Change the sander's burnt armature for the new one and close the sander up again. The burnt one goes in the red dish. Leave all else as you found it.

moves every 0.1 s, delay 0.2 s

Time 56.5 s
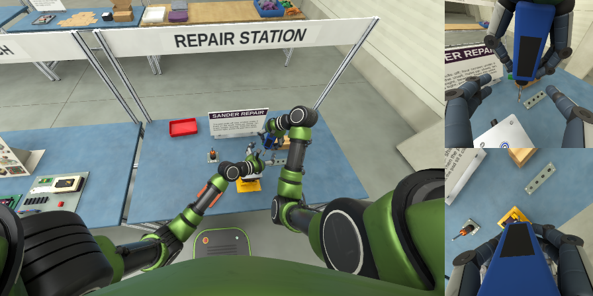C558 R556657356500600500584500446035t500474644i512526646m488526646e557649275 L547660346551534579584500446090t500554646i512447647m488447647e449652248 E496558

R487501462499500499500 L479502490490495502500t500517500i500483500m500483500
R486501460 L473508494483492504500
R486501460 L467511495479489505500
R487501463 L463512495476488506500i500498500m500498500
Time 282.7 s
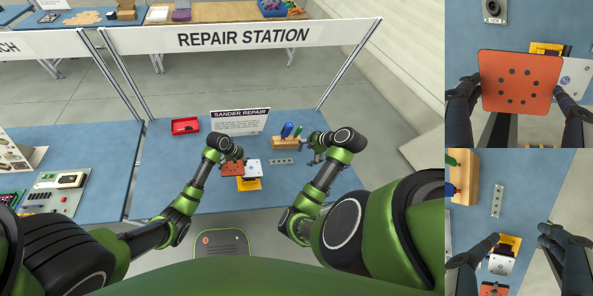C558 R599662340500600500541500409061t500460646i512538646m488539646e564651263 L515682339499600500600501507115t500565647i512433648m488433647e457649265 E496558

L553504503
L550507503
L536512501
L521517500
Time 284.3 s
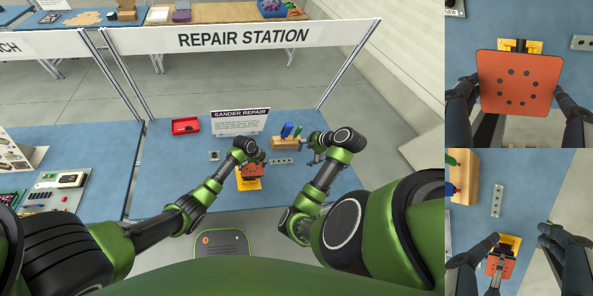C558 R599663341500600500541500409061t500460646i512538646m488539646e564651265 L540693342500600500600500506115t500564646i512431647m488432647e469643274 E496558

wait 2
L497508498
L498504498
L498499498
L499496498
L499495498
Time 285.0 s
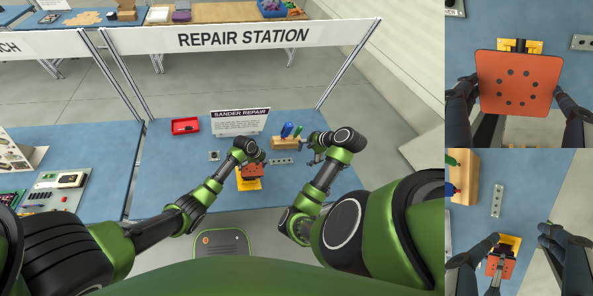C558 R599662341500600500541500409061t500460646i512538646m488539646e564651264 L540693342499600500600501506115t500563646i512431647m488431647e468643274 E496558

hold
hold
hold
L499497498t500473502i500522504m500523504
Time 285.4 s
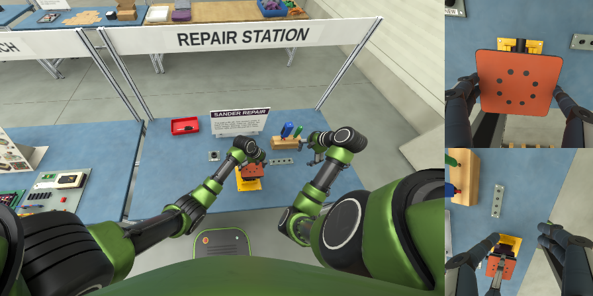C558 R598662340500600500541500409061t500460646i512538646m488539646e563651263 L539692340499600499600501506115t500563646i512431647m488431647e468643272 E496558

L499498499t500499500i500500501m500500501
L499499499t500501500i500499500m500499500
Lt500502500i500498500m500498500
Lt500503500i500498500m500497500
L499498498t500508500i500498500
L499492498t500508500
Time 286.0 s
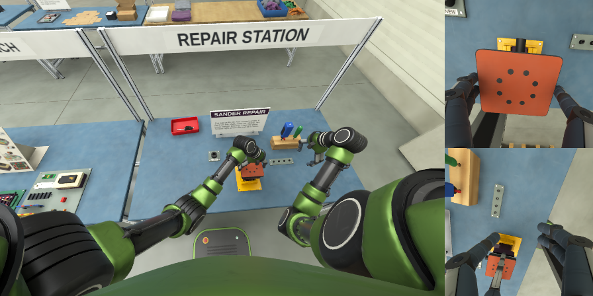C558 R598662340500600500541500409061t500460646i512538646m488539646e563651263 L539692340499600499600501506123t500567646i512427646m488427646e468643272 E496558

L499485499
L498473499
L496465498
L487462492
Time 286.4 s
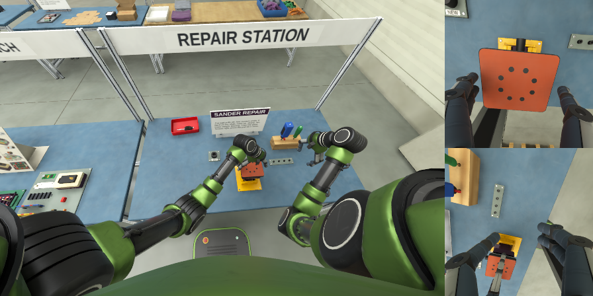C558 R598662340500600500541500409061t500460646i512538646m488539646e563651263 L539688340499600499600501506126t500575646i512426646m488426646e468643273 E496558

L476466485
L464475478
L458482474
L455487472
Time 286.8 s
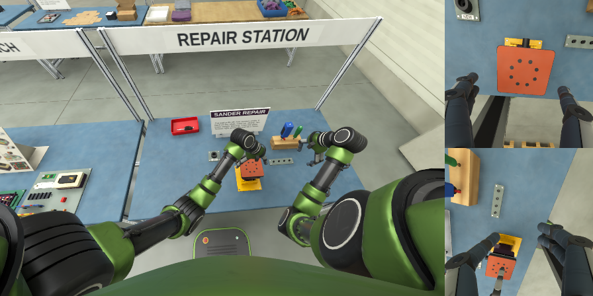C558 R598663340500600500541500409061t500460646i512538646m488539646e563651263 L534677338500600500600500506126t500575646i512426646m488426646e467644272 E496558

L454488472
L454489473
L455489473
L455489473
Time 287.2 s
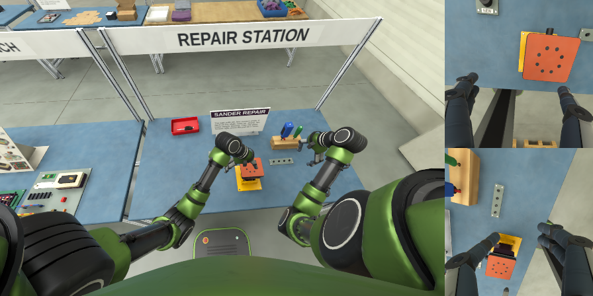C558 R599662340500600500541500409061t500460646i512538646m488539646e564651263 L520672329500600500600500506126t500575646i512426646m488426646e458649263 E496558

L455489472
L455489472
L456489473
L461490476
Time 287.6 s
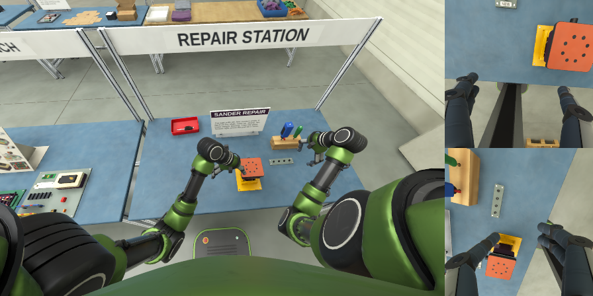C558 R599662340500600500541500409061t500460646i512538646m488539646e564651263 L504669320500600500600500506126t500575646i512426646m488426646e450652253 E496558

L469492481
L481495488
hold
hold
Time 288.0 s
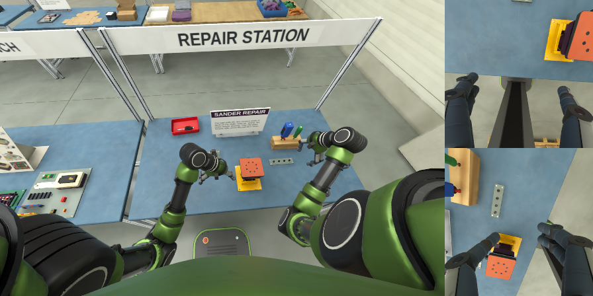C558 R599662341500600500541500409061t500460646i512538646m488539646e564651264 L492665313500600500600500506126t500575646i512426646m488426646e444653244 E496558

hold
hold
hold
hold
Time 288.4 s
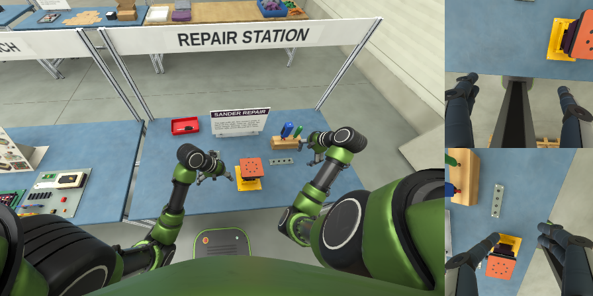C558 R599662341500600500541500409061t500460646i512538646m488539646e564651263 L491665312499600499600501506126t500575646i512426646m488426646e443653243 E496558

hold
hold
hold
hold
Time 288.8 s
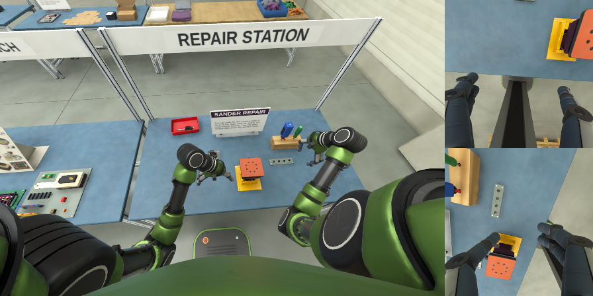C558 R599662341500600500541500409061t500460646i512538646m488539646e564651264 L491665312499600499600501506126t500575646i512426646m488426646e443653243 E496558

hold
hold
hold
hold
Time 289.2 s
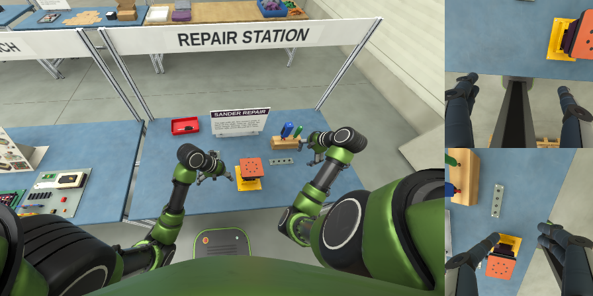C558 R599662340500600500541500409061t500460646i512538646m488539646e564651264 L491665312499600499600501506126t500575646i512426646m488426646e443653243 E496558

done
